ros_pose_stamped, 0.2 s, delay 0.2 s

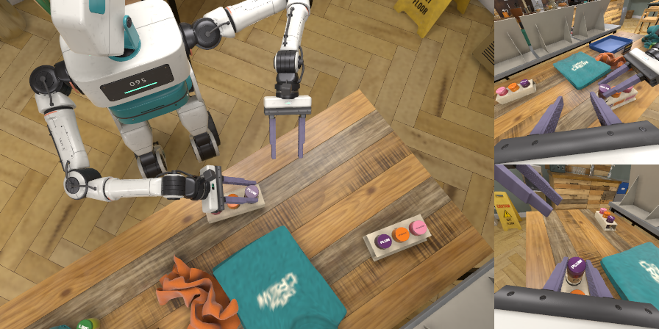R 540 205 112, 22 79 -57, 96 -27 0, 43. L 491 333 199, 77 -28 -57, -33 -94 0, 67. Base. Camera 791 96 1220, -29 11 -95, 36 93 0
right_pose: {position: {x: 0.5399, y: 0.2046, z: 0.1119}, orientation: {x: -0.707, y: -0.536, z: -0.367, w: 0.280}}
right_gripper: {position: 0.0427}
left_pose: {position: {x: 0.4905, y: 0.3327, z: 0.1992}, orientation: {x: 0.874, y: -0.149, z: 0.455, w: 0.080}}
left_gripper: {position: 0.0667}
base: {forward: 0.0000, left: 0.0000, turn_left: 0.000}

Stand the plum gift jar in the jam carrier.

right_pose: {position: {x: 0.5392, y: 0.2041, z: 0.0739}, orientation: {x: -0.707, y: -0.535, z: -0.368, w: 0.280}}
right_gripper: {position: 0.0327}
left_pose: {position: {x: 0.4904, y: 0.3329, z: 0.1993}, orientation: {x: 0.874, y: -0.149, z: 0.455, w: 0.080}}
base: {forward: 0.0003, left: 0.0001, turn_left: 0.000}
